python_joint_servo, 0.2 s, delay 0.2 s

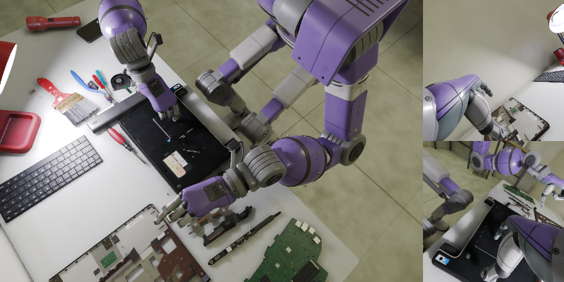R joints 83 48 -58 126 74 -74 -24, 396 -75 41, -10 -11 -99, -1 99 -11, 46, tips 15 4 123, 15 86 124, 7 44 74, -10 40 66. L joints 36 26 1 131 20 -43 8, 576 204 125, 61 -13 -79, -77 16 -62, 51, tips 15 -2 124, 15 -92 125, 7 -44 74, -10 -41 66. Torso joints 100. Base. Camera 655 340 788, -35 -30 -89, -76 65 8
right.servo_j([1.441, 0.837, -1.020, 2.200, 1.299, -1.285, -0.420])
right.gripper.move(0.046)
right.move_thumb(0.015, 0.004, 0.123)
right.move_index(0.015, 0.086, 0.124)
right.move_middle(0.007, 0.044, 0.074)
right.move_ring(-0.010, 0.040, 0.066)
left.servo_j([0.621, 0.450, 0.019, 2.288, 0.357, -0.744, 0.140])
left.gripper.move(0.051)
left.move_thumb(0.015, -0.002, 0.124)
left.move_index(0.015, -0.092, 0.125)
left.move_middle(0.007, -0.044, 0.074)
left.move_ring(-0.010, -0.041, 0.066)
torso.move(0.100)
base.move(0.000, 0.000, 0.000)

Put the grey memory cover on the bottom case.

right.servo_j([1.437, 0.830, -1.029, 2.213, 1.280, -1.291, -0.399])
right.gripper.move(0.049)
right.move_index(0.015, 0.093, 0.124)
left.move_thumb(0.016, -0.002, 0.124)
left.move_index(0.015, -0.093, 0.126)
left.move_middle(0.007, -0.043, 0.073)
